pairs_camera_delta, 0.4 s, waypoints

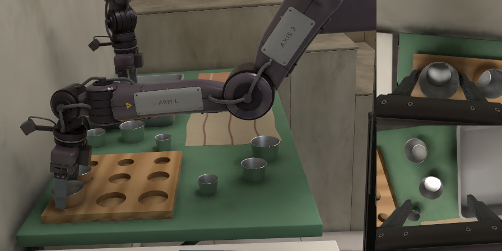R -162 -90 1453, 8 93 36, 7 -36 93, 110. L -263 145 1117, -14 92 37, 6 -36 93, 82. Base. Camera 556, -8 -93 -36

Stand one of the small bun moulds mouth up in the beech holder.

R: position x=+0 y=+0 z=+0 rotation rx=+0.0 ry=+0.0 rz=+0.0 | L: position x=-1 y=-2 z=-1 grip=+6 | base forward=+0 left=+0 turn_left=+0.0
